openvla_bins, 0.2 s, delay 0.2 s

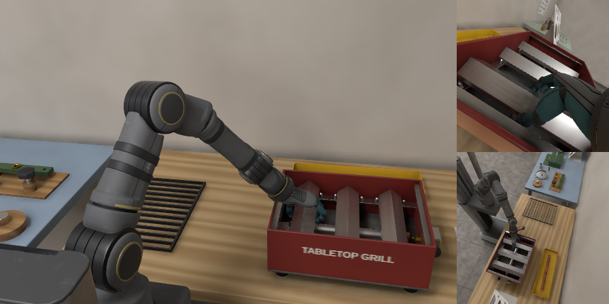R 188 157 1191, 12 67 73, 97 7 -23, 51, tips 13 7 104, 20 70 105, 6 70 105. Base. Camera 1621, -4 -88 -47

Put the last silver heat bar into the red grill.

128 128 128 128 128 128 157 127 112 130 128 136 129 128 137 129 128 128 128
